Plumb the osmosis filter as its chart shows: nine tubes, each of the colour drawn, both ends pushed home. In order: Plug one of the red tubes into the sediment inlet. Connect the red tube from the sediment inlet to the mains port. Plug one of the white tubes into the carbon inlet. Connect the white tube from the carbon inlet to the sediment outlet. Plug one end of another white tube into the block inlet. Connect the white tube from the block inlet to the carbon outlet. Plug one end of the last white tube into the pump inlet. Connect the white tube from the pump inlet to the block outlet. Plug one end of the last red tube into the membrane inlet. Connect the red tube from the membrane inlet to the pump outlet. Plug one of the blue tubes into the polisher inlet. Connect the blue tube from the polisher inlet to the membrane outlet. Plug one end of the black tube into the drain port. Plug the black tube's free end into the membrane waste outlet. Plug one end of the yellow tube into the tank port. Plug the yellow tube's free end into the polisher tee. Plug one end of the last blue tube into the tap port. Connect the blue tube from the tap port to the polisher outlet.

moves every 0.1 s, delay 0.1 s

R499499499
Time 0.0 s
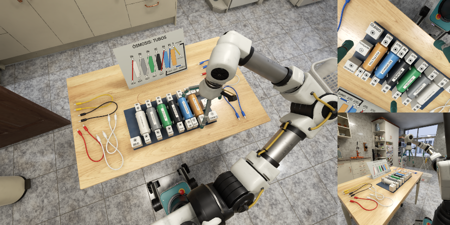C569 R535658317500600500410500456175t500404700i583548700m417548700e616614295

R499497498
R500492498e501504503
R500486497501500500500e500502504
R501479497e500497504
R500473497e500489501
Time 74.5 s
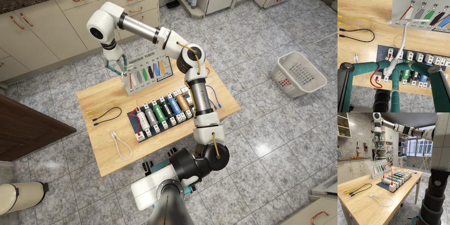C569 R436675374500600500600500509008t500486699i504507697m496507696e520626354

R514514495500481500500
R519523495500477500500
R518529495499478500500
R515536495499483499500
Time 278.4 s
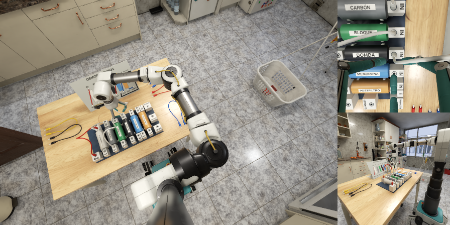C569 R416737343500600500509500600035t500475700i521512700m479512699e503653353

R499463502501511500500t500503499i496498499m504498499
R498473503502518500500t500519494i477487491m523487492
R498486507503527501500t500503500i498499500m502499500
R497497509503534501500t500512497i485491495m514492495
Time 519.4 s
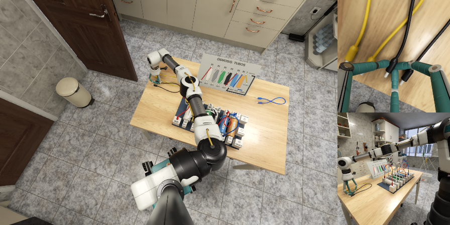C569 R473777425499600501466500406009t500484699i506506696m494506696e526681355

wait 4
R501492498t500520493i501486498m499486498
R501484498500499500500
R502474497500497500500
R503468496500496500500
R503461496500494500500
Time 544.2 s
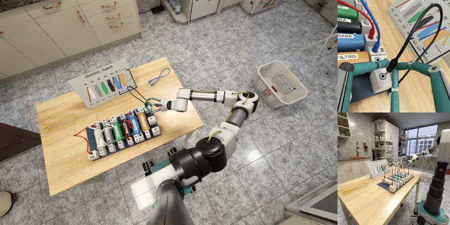C569 R458751361420554527532500595008t500484699i505506696m495506697e599682332

R499514497
R498513498i489481492
R498510500499500500500
R498508500
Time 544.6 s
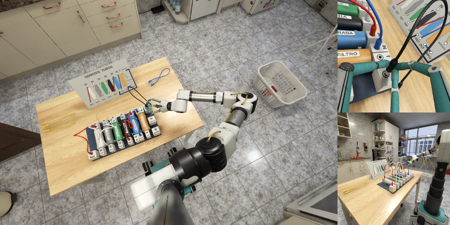C569 R458756361420554526533502595007t500484699i505506696m496506696e599684331

R499505499
R502505498
R505505498m508484494
R506506498
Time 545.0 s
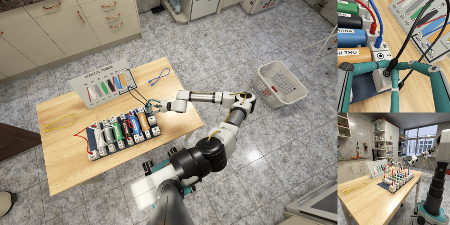C569 R458757362420554526532503595007t500484699i505505696m496506696e598685332

R506508499
R505510499
hold
R502506499
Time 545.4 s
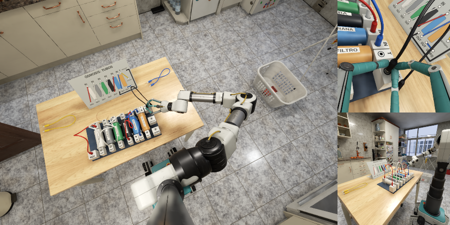C569 R459759362420554526532503595007t500483699i505505696m496505696e598684332

Rt500526490i490482492m506484494
hold
hold
hold
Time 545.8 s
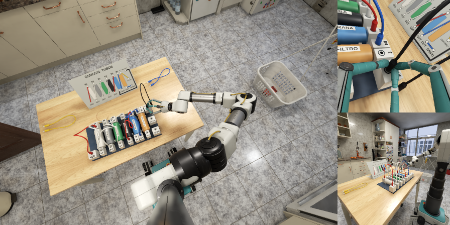C569 R459759362419553526532503595007t500483699i505505696m496505696e598685332

hold
Rm505484495
hold
hold
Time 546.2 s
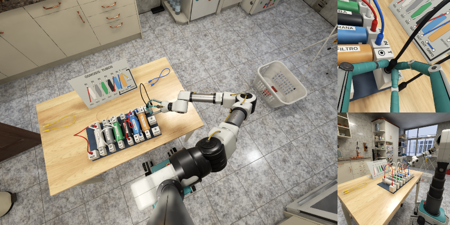C569 R459759362419553526532503595007t500483699i505505696m496505696e598685332

hold
hold
Ri490482493m504484496
R502503499t500543479i474474483m520475486
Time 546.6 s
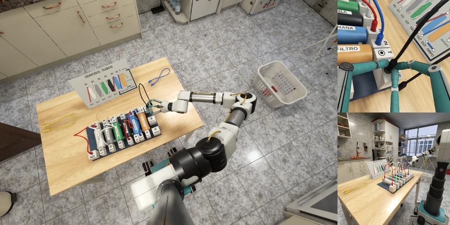C569 R459759362419553526532503595007t500483699i505505696m496505696e598685332

R502500499t500558465i457465464m539466468
R502498499t500531487i476481486m522482487
Rt500499501i501499501m500499500
Rt500498501i503500501m499500500
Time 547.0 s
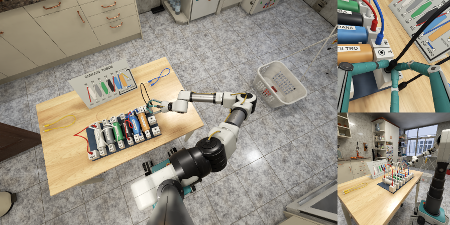C569 R460759362420554526532503595006t500484698i503505695m496505696e599684332

Rt500497500i503500500m499501499
Ri503500499m499501499
Ri502500500m499501500
R499495498500500499500e499492504
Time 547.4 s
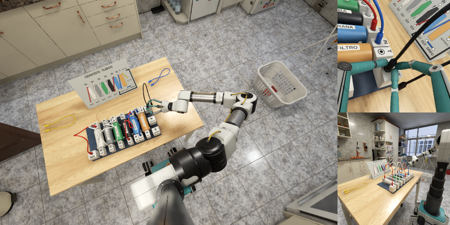C569 R460759362420554526532503595012t500480699i507506696m495506696e599684331

R498489497499500496500e498489506
R496482496497500489500e494484512
R494477495494500481500e484482520
R492476495492500474500
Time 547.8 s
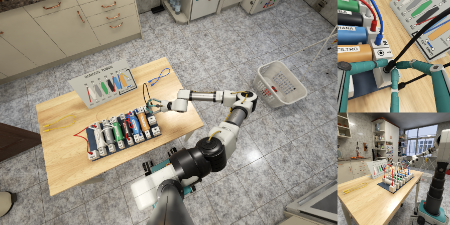C569 R460757361423558525533502594013t500480699i508506696m494506697e598682333

R492479495491500470500i502501501m497501501
R491483496490499468500t500501501m496501501
R492488497490499468500i504502501m494502501
R492492499490500468500i505502501m494502501
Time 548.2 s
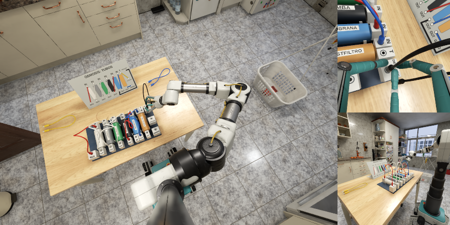C569 R459751360444581518533502594015t500481699i509507697m491507697e586677343

R492495500490500468500i505502502m495502502
R492496500490500468500i504501502m496501502
R492497500490500468500
R493497500492500474500t500505500i497498500m503497500
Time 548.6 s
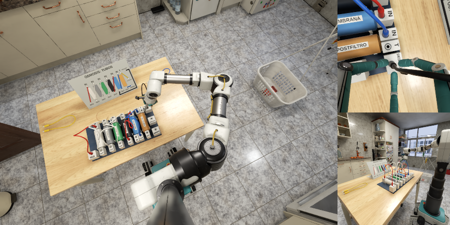C569 R459751359477597507533501594023t500481700i515509699m485510699e563673354

R496497499496500484500i496498500m504497500
R499498499t500505500i496498500m505497500
Rt500505500i497498500m504498500
Rt500505500i496498500m505498500
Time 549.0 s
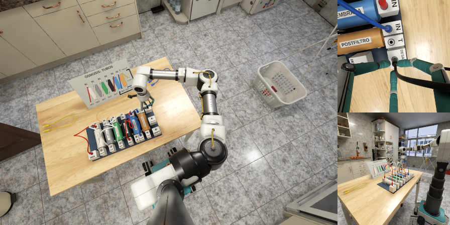C569 R459750359500600500533500594015t500486700i512507699m488507700e548671358

Rt500505500i496498500m505497500
Rt500505500i496498500m504497500
Rt500505500i496498500m504497500
Rt500505500i496498500m505497500
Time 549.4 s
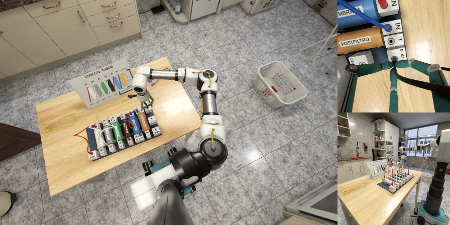C569 R459750359500600500533500594005t500493700i509505699m492504700e548671358

Rt500506500i495497500m506497500
R499500499500500499500t500507499i494497499m507496499
Rt500503499i493496499m503498499
Rt500513495i485491494m516491493
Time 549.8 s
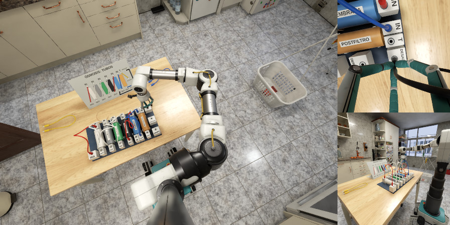C569 R459750359500600500533500594003t500494701i509505701m493504702e547671358

Rt500533483i461477477m540477476
Rt500550469i442467455m559466453
Rt500555464i438465447m564462445
R501502498
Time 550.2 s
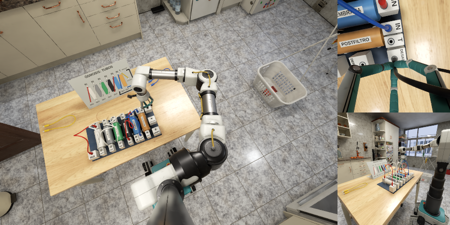C569 R459750359501600500533500594000t500495700i506503700m494505701e547671358

R501506498
R501512499i441468450
R501518499t500553466
R501523500m563462447
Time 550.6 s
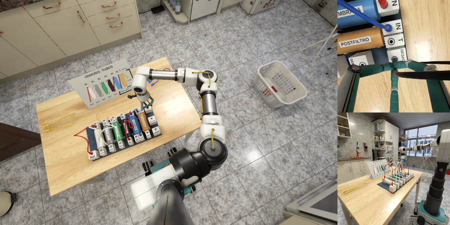C569 R459751359501600500533500594000t500496699i505501698m494505699e547672358

R501526500m563462448
R502524500i441469452
Ri442469454m563463450
Rt500553469
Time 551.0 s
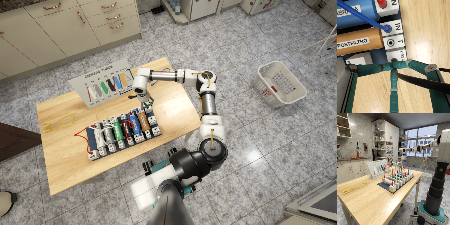C569 R458754361500600501533499594000t500495697i505500696m494505697e546673359

Rm562463451
R502517499
R502507499
R501502499
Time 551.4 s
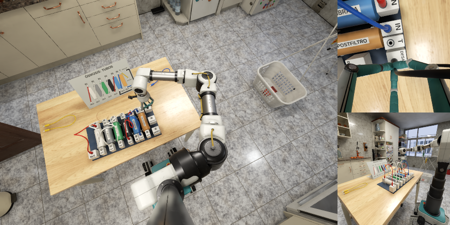C569 R458754362500600501533499594000t500495696i505500696m494505697e546673360

R501502499
hold
hold
hold
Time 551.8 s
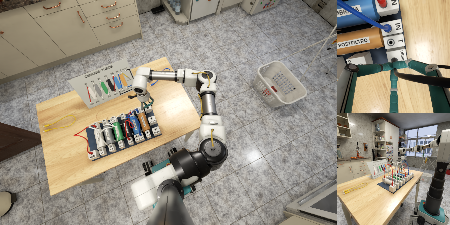C569 R459753360500600501533499594000t500495697i505499696m494504697e547673358

R501500499
R501496499
R501496499
hold
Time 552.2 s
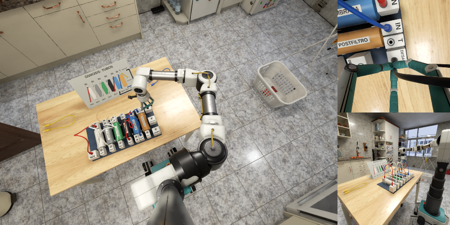C569 R459753360501600500533499594000t500495697i505499696m494504697e547672358

R500502498
R500506498
R500504499
R500501499t500549472i442470455m560465453
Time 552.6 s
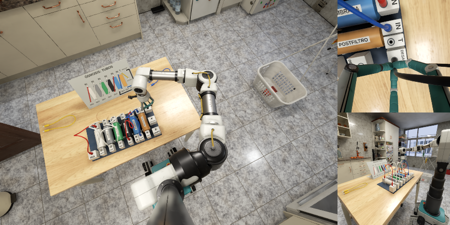C569 R459753359501600500533500594000t500495697i505499696m494504697e547673358

R500500499t500541480i454477471m549471468
Rt500514495i482493493m521488491
Rt500494502i504506502m497501501
Rt500491502i507508503m494502502
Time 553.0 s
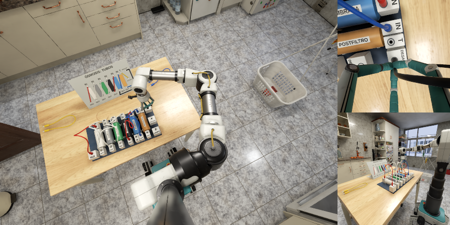C569 R459753359501600500533500594000t500495698i505500697m494505698e547672358

Rt500490503i507510503m492503502
Rt500495501i506511503
Rt500499500i503506501m499501500
R500497498t500499500i502501500m499501500
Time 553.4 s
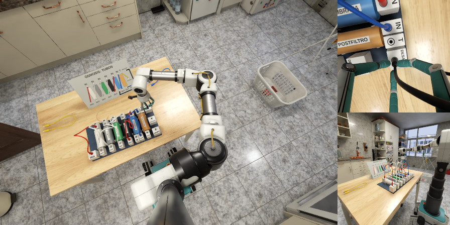C569 R459753359501600500533500594017t500485700i513508700m487507700e547673357

R500490499t500493500i505501500m494503500
R501481499t500490500i507502500m492505500
R503471499
R507466499500499500500
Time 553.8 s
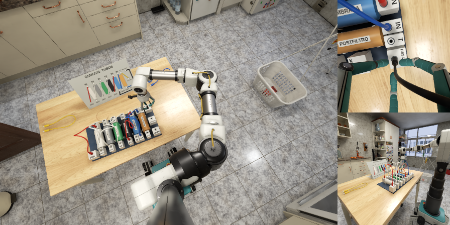C569 R460751359501600500533500594028t500479700i518511700m482510700e547672357

R513464502500496501500
R518465505499491501500t500501499i498499499m501499499
R525471511499483502500t500507498i491495497m508495497
R528479516498474503500t500503500i497498500m502498500
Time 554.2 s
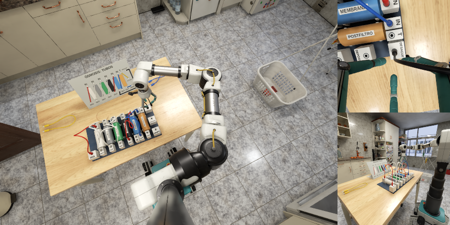C569 R464739360500600500528500596033t500476699i520512700m480512699e554665358

R529493523497465504500t500507498i491494497m509495497
R526505528495459506500t500521493i474485489m526485489
R517517531494456507500t500500501i502501501m499501501e519507494
R507526530494455508500
